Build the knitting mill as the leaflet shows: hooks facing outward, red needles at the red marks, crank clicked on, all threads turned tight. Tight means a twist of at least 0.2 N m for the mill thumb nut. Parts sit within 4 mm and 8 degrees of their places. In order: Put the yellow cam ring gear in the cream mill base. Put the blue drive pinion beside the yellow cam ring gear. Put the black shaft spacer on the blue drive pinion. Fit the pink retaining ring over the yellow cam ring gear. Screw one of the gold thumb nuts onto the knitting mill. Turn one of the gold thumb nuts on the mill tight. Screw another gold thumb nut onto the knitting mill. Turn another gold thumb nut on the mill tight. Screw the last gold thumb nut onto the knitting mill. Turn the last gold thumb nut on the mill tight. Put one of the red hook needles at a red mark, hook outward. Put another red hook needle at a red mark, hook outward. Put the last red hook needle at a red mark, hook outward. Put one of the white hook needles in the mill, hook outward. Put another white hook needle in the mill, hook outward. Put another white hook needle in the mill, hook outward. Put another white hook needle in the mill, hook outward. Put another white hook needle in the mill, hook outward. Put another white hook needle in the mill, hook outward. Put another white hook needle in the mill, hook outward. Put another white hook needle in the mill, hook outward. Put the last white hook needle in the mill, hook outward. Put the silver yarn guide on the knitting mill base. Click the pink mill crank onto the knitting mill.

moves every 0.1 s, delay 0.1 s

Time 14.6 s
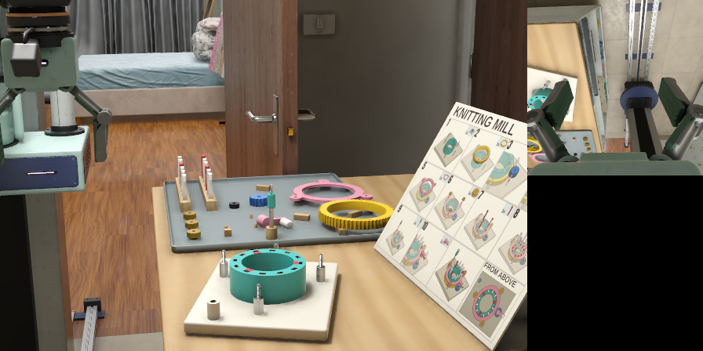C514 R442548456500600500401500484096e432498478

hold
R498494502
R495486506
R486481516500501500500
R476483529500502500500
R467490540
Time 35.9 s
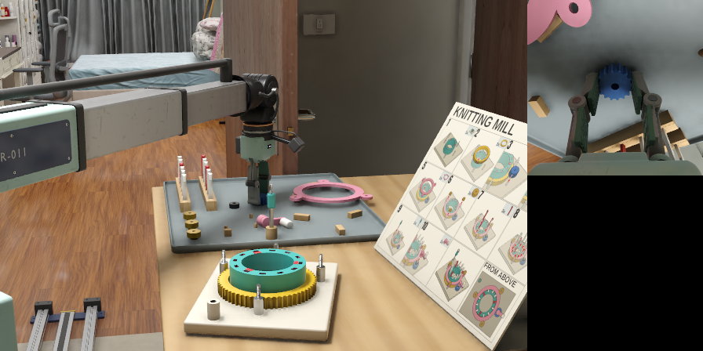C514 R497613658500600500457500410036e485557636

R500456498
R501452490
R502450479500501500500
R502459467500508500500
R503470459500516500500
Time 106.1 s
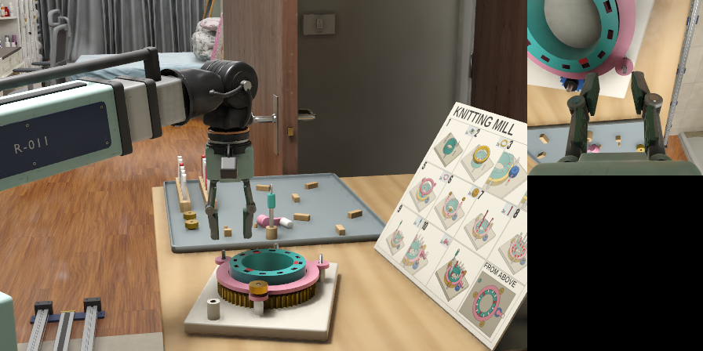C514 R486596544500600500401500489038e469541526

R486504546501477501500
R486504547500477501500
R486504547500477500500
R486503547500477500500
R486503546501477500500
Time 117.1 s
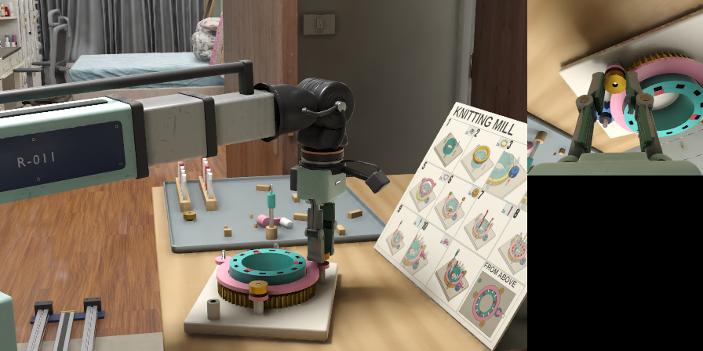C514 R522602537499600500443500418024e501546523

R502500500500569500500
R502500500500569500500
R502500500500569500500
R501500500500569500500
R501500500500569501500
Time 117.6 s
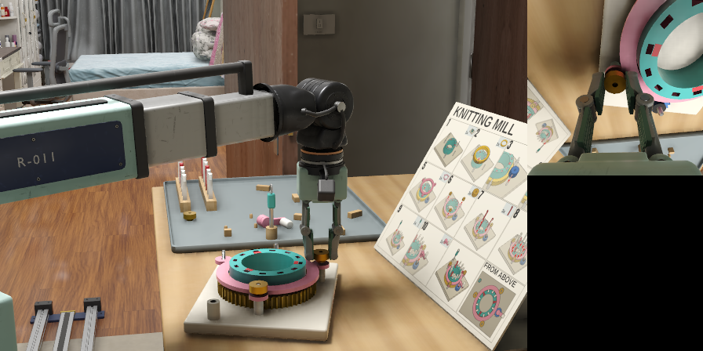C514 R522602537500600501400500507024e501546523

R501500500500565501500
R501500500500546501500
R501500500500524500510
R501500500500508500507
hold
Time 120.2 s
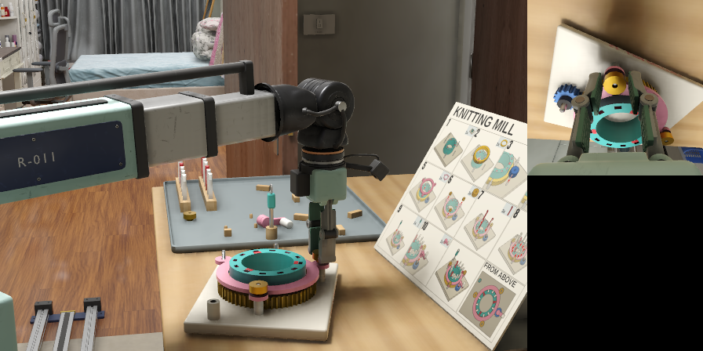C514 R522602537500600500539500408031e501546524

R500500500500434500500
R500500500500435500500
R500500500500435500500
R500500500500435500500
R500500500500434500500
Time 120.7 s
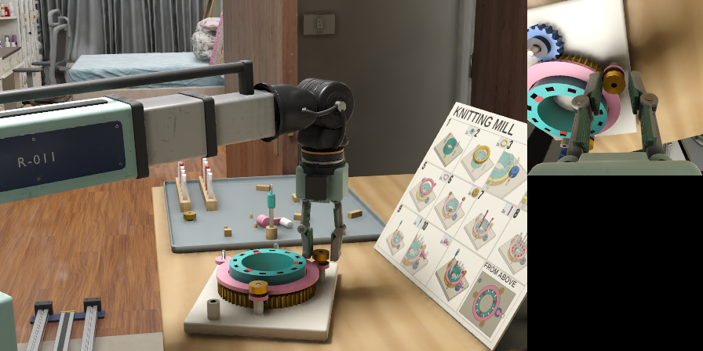C514 R522602537500600500598500481031e501546524

R500500500500434500500
R500500500500435500500
R500500500501435500500
R500500500501435500500
R500500500500435500500
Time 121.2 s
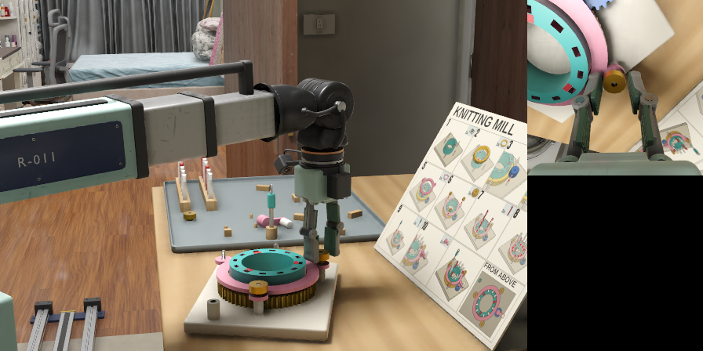C514 R522602537500600500570500571031e501546524

R500500500500438500500
R500500500500456500500
hold
hold
hold
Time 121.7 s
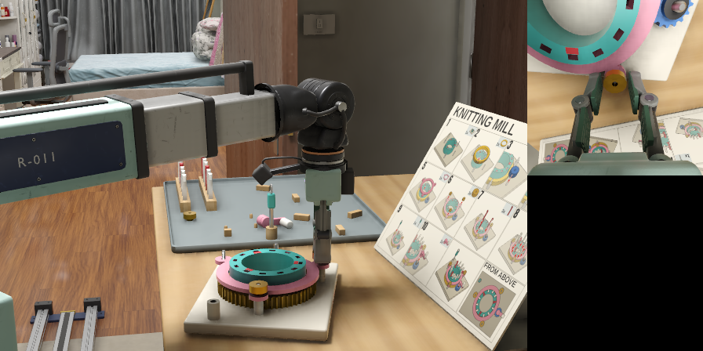C514 R522602537500600500501500600031e501546523

hold
R500500500500500500469
hold
hold
hold
hold
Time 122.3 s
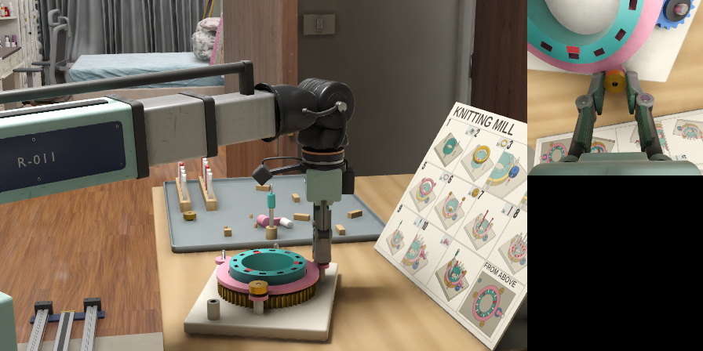C514 R522602537500600500500500600024e501546523

hold
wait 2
R500500500500522500500
R500500500500543500500
R500500500500559500500
R500500501500564500500
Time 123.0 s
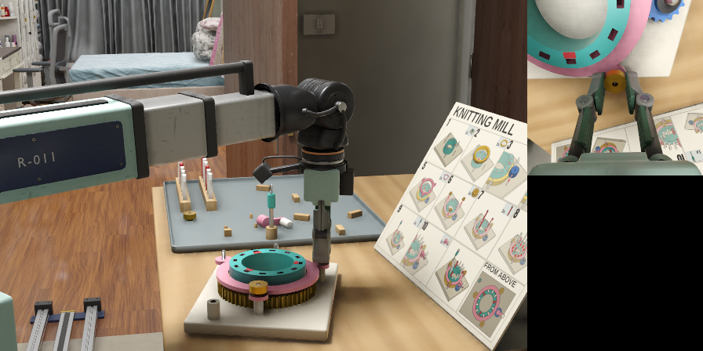C514 R522602537500600501521500598024e501546523

R500500501500565500500
R500500501500565500500
R500500501500565500500
R500500501500566500500
R501500501500566501500
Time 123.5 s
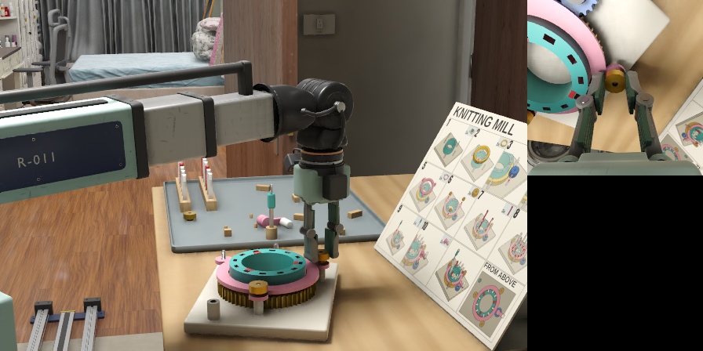C514 R522602537500600500592500538024e501546523

R501500501500566501500
R501500501500565501500
R501500502500565500500
R501500502500565500500
R502500501500566500500
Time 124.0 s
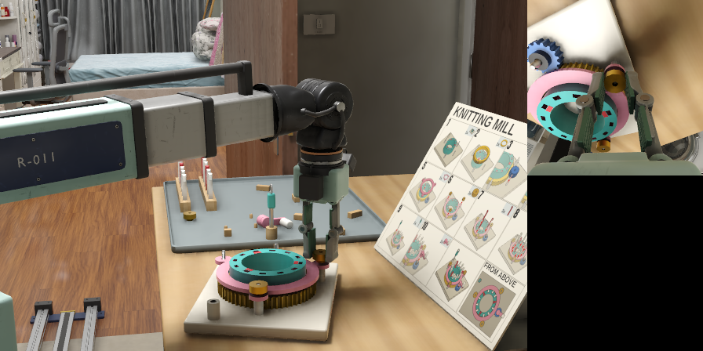C514 R522602537500600500583500444024e501547523

R502500501500566500500
R502500501500566500500
R502500501500565500500
R502500501500565500500
R502500500500565500500
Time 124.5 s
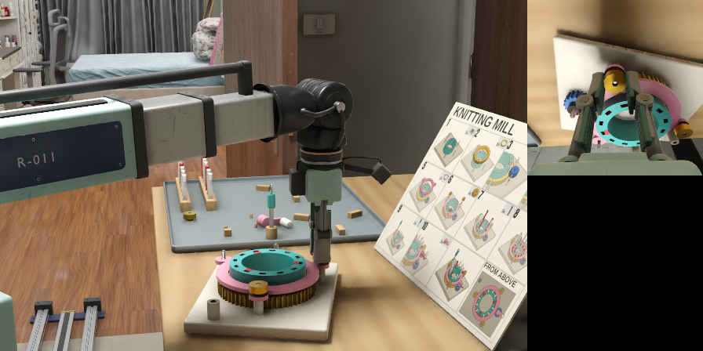C514 R522602537500600500500500400024e501547524

R502500500500566500500
R502500500500566500500
R502500500500566500500
R502500500500565500500
R502500499500565500500
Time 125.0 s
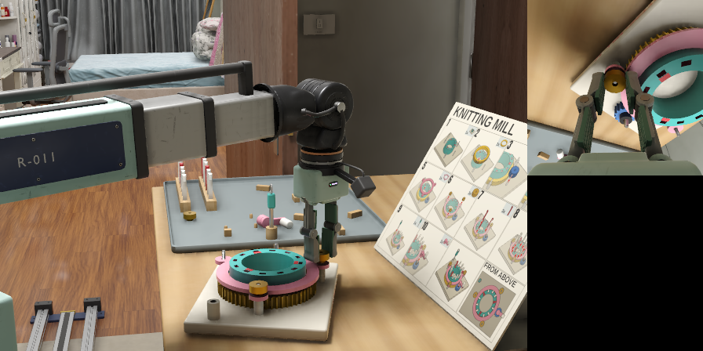C514 R522602537500600500417500445024e501547524

R501500499500565500500
R501500499500566500500
R501500499500566501500
R501500499500562501500
R500500499500544500500
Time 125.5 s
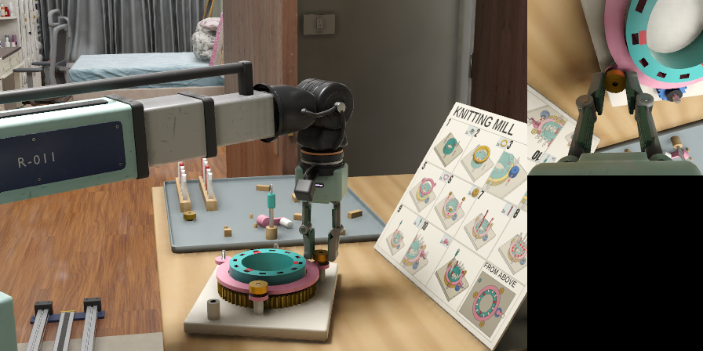C514 R522603537500600501408500539024e501547523

R500500499500523500510
R500500499500508500507
hold
hold
R500500501500496500500
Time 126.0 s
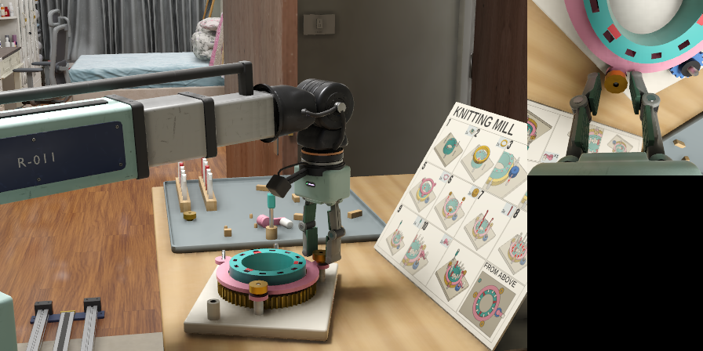C514 R522603537500600501430500571031e501547523

R500500501500478500500
R500500500500457500500
R500500500500442500500
R500500500500436500500
R500500500500435500500
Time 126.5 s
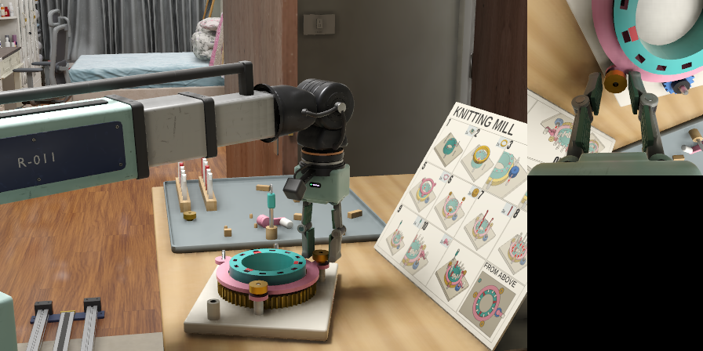C514 R522603537500600501407500537031e501547523

R500500500500435500500
R500500500500435500500
R500500500500435500500
R500500500500435500500
R500500500500435500500
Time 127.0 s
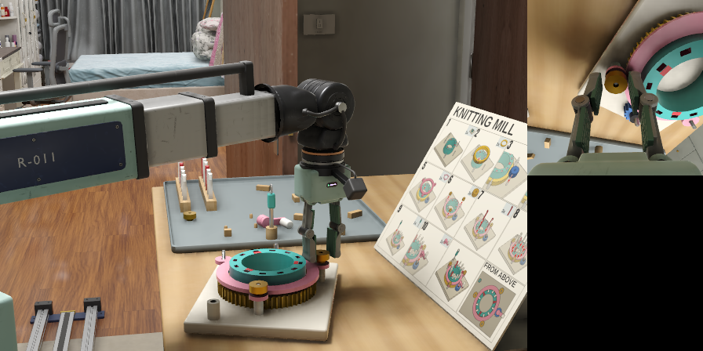C514 R522603537500600500417500444031e501547523

R500500500500434500500
R500500500500434500500
R500500500500434500500
R500500500500435500500
R500500500500435500500
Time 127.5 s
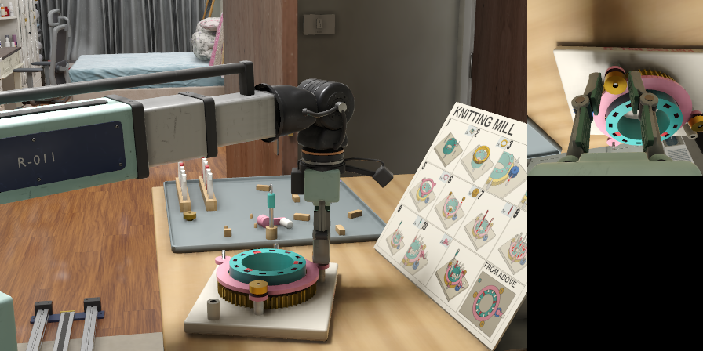C514 R522603537500600500501500400031e501547524

R500500500500435500500
R500500500500435500500
R500500500500435500500
R500500500500435500500
R500500500501434500500
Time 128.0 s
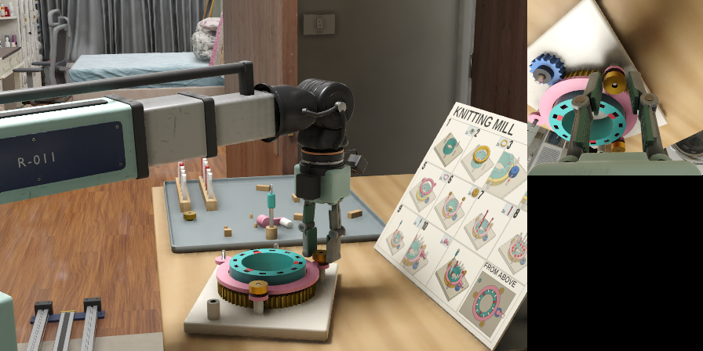C514 R522603537500600500583500445031e501547524

R500500500501434500500
R500500500500435500500
R500500500500435500500
R500500500500435500500
R500500500500434500500
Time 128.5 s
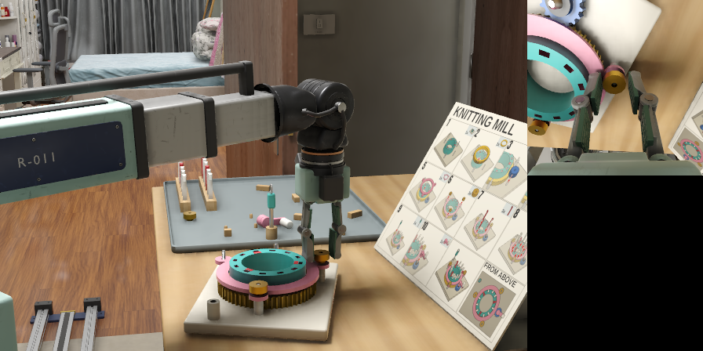C514 R522603537500600500592500539031e501547524

R500500500500434499500
R500500500501435499500
R500500500501439500500
R500500500500457500500
R500500500500477500500
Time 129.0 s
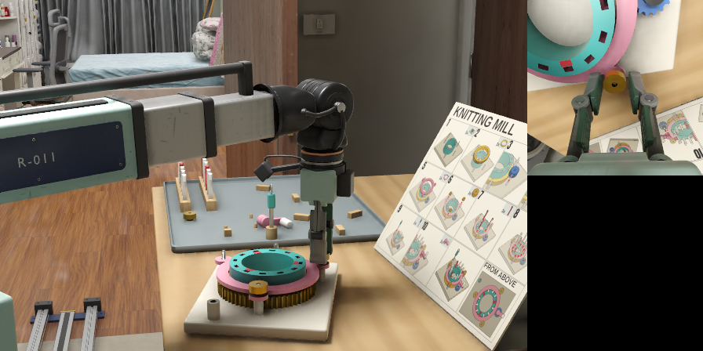C514 R522603537500600501520499598031e501547523

hold
hold
hold
R500500500500500500469
hold
hold
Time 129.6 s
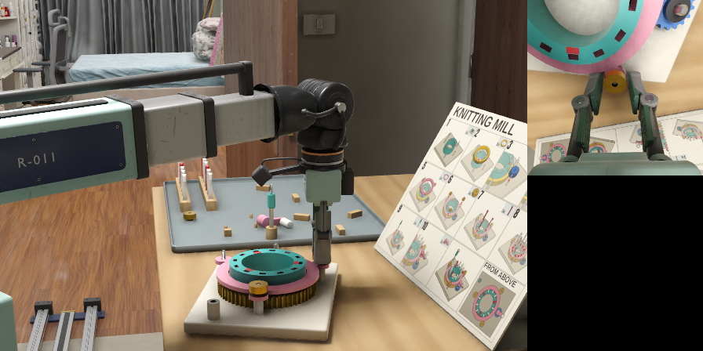C514 R522603537500600501500499600031e501547523

hold
hold
hold
hold
hold
R500500500500522500500
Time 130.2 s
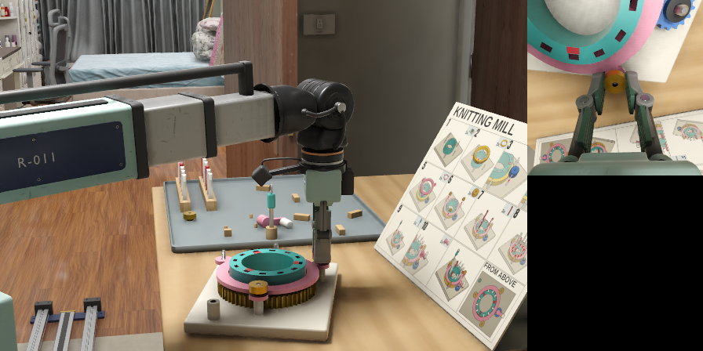C514 R522603537500600501500499600024e501547523

R500500500500544500500
R500500500500560500500
R500500500500564500500
R500500501500565500500
R500500501500565500500
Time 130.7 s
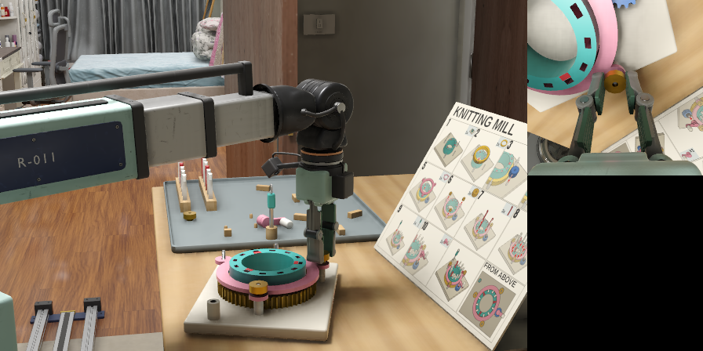C514 R522603537500600500564499577024e501547523

R501500501500565501500
R501500501500565501500
R501500501500566500500
R501500501500566500500
R501500501500566500500
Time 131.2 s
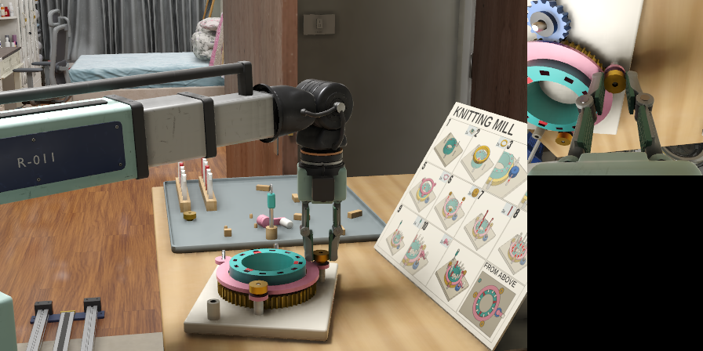C514 R522603537500600500599500490024e501547523

R501500501500565500500
R501500501500565500500
R501500501500565500500
R501500501500566500500
R502500501500566500500
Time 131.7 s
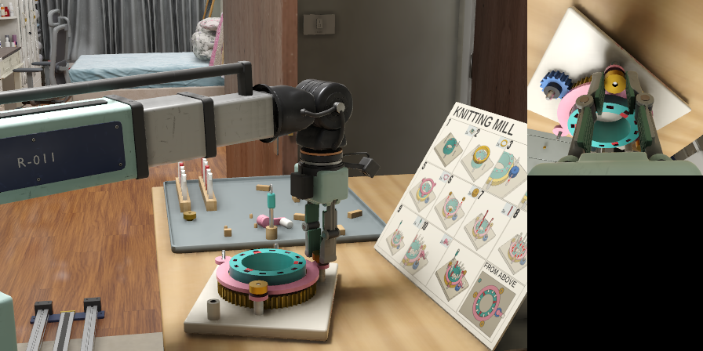C514 R522603537500600500547500412024e501547524

R502500501500566500500
R502500500500565500500
R502500500500565500500
R502500500500565500500
R502500500500566500500
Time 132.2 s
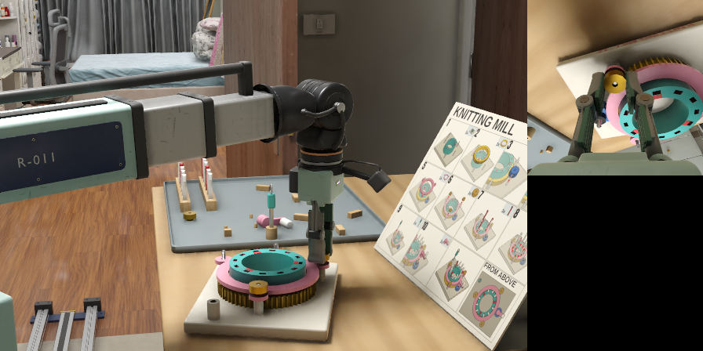C514 R522603537500600500453500412024e501547524

R501500500500566500500
R501500500500566500500
R501500500500565500500
R501500500500565500500
R501500500500565500500
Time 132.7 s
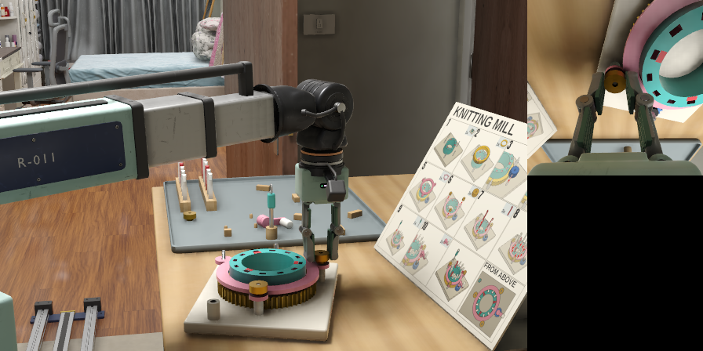C514 R522603537500600500400500491024e501547524

R501500500500566500500
R501500500500562500500
R501500500500544500500
R501500500500523500510
R500500500500508500507
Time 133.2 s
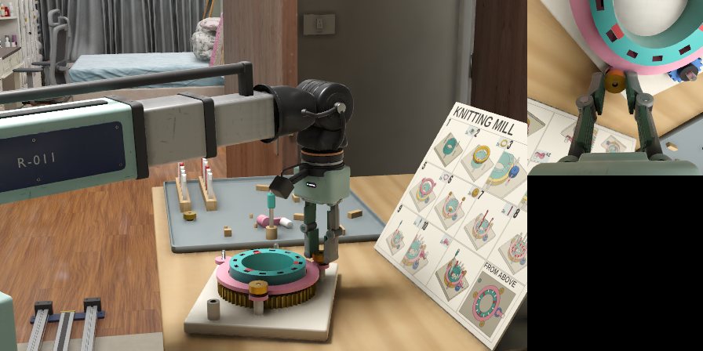C514 R522603537500600500427500568024e501547523

hold
hold
R500500500500496500500
R500500500500478500500
R500500500500457500500
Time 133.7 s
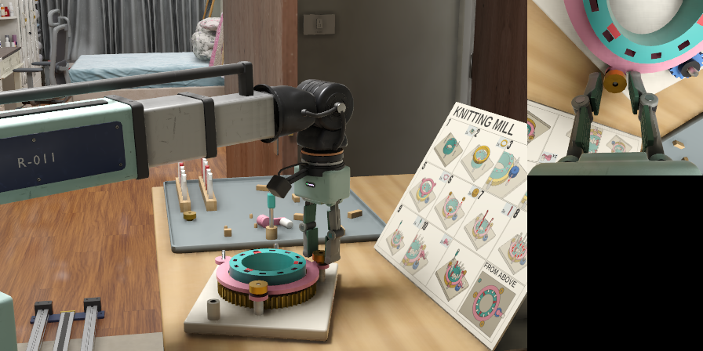C514 R522603537500600500428500569031e501547523

R500500500500442500500
R500500500500436500500
R500500500500435500500
R500500500500435500500
R500500500500435500500
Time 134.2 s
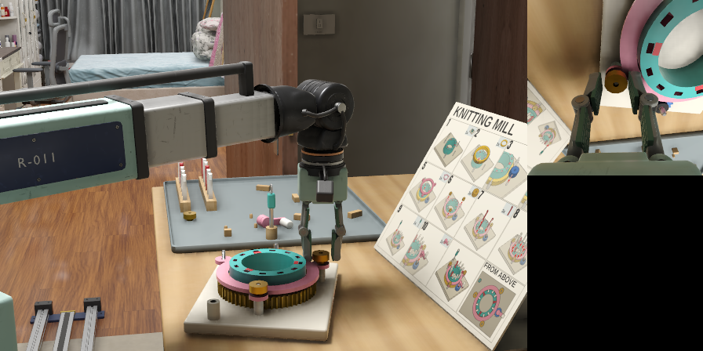C514 R522603537500600500401500490031e501547524

R500500500500435500500
R500500500500435500500
R500500500500435500500
R500500500500434500500
R500500500500434500500
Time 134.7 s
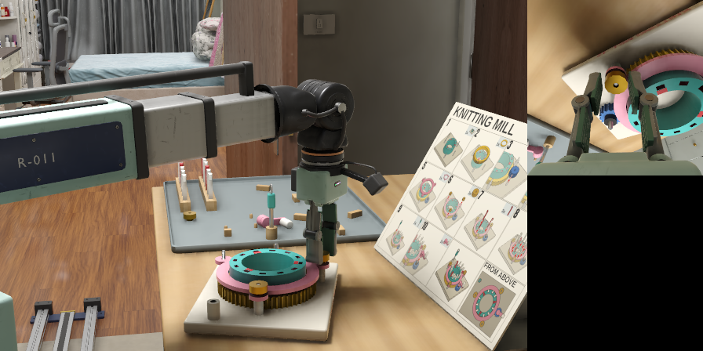C514 R522603537500600500453500412031e501547524

R500500500500435500500
R500500500500435500500
R500500500500435500500
R500500500500434500500
R500500500500434500500
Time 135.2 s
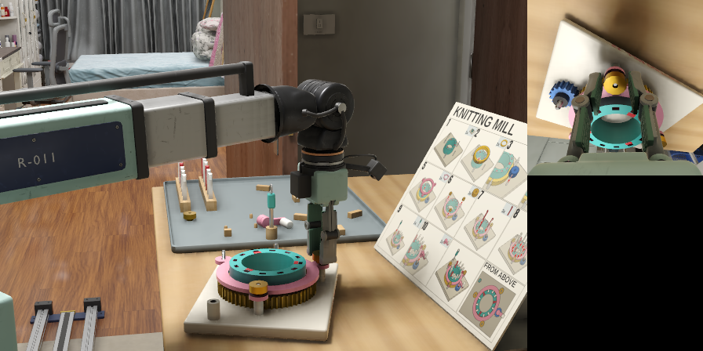C514 R522603537500600500547500412031e501547524

R500500500500435500500
R500500500500435500500
R500500500500435500500
R500500500500435500500
R500500500500435500500
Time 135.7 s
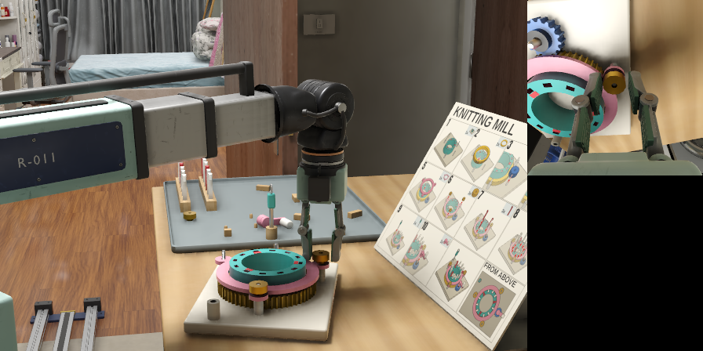C514 R522603537500600500600500491031e501547524

R500500500500434500500
R500500500501434500500
R500500500501435500500
R500500500501435500500
R500500500500435499500
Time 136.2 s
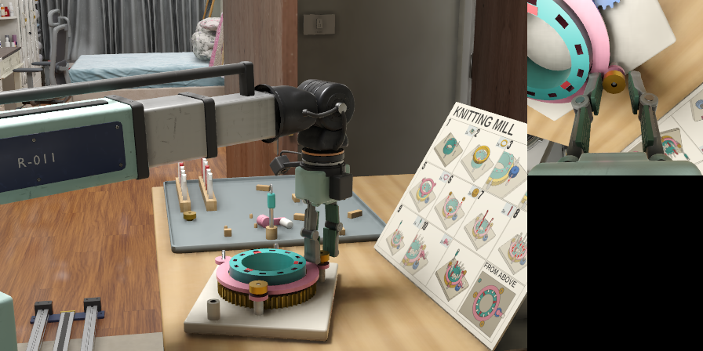C514 R522603537500600500563500578031e501547523

R500500500500438499500
R500500500500456499500
R500500500500477500500
hold
hold
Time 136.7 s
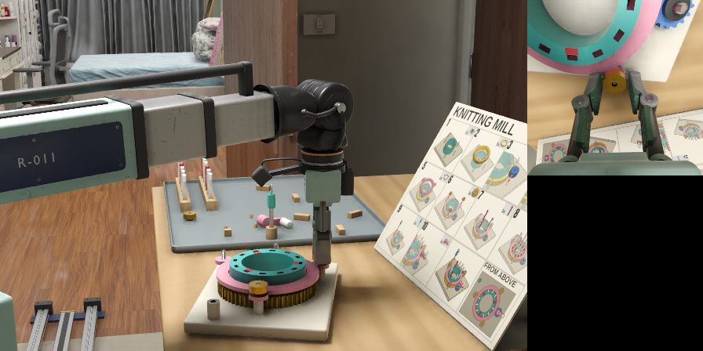C514 R522603537500600500501500600031e501547523

hold
R500500500500500500469
hold
hold
hold
hold
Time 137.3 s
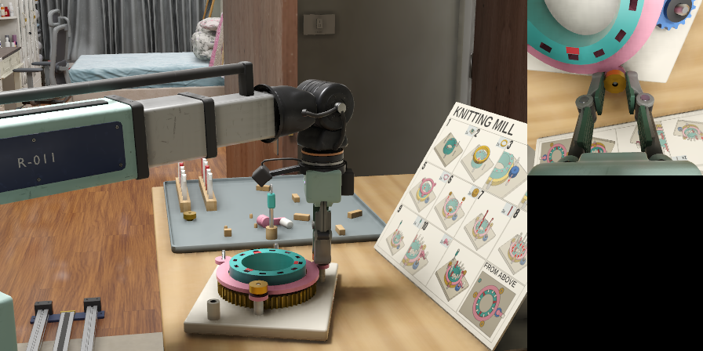C514 R522603537500600500500500600024e501547523

hold
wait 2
R500500500500522500500
R500500500500544500500
R500500500500560500500
R500500500500564500500
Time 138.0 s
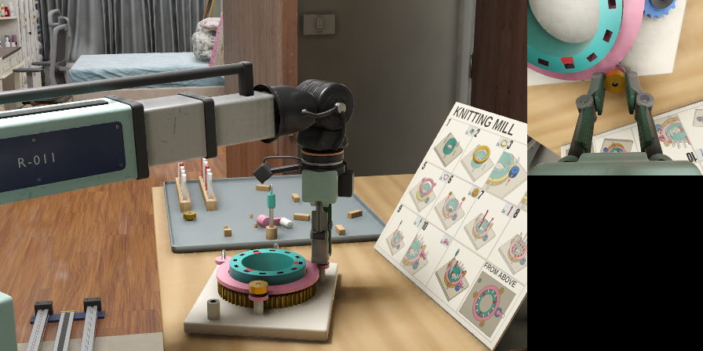C514 R522603537500600500530500595024e501547523

R500500501500565500500
R500500501500565500500
R500500501500565500500
R500500501500565500500
R501500501500566500500
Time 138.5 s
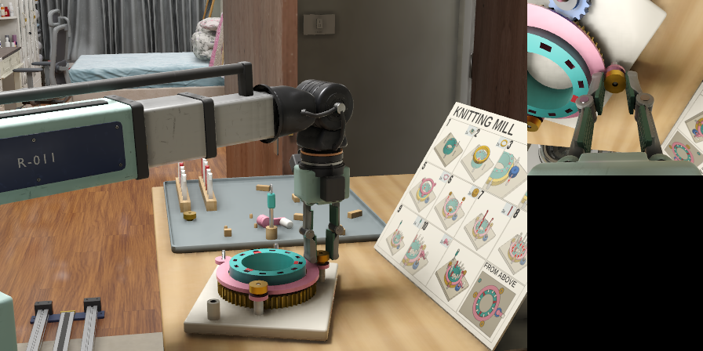C514 R522603537500600500596500529024e501547523

R501500501500566500500
R501500501500566500500
R501500501500565500500
R501500501500565500500
R501500501500565500500
